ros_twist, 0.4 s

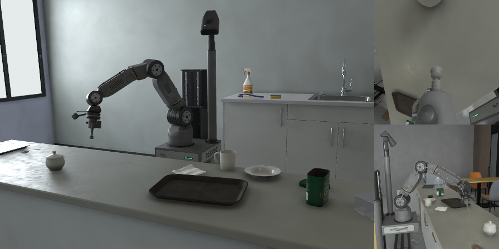R 558 -226 142, 25 3 -97, -80 -55 -23, 40. Base. Camera 1841 944 515, -88 -44 -18, -45 89 -2

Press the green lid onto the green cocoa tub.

twist: {linear: {x: -0.078, y: 0.231, z: -0.016}, angular: {x: -0.09, y: 0.14, z: 0.58}}
gripper: {position: 0.040}
cmd_vel: {linear: {x: 0.000, y: 0.000}, angular: {z: 0.000}}
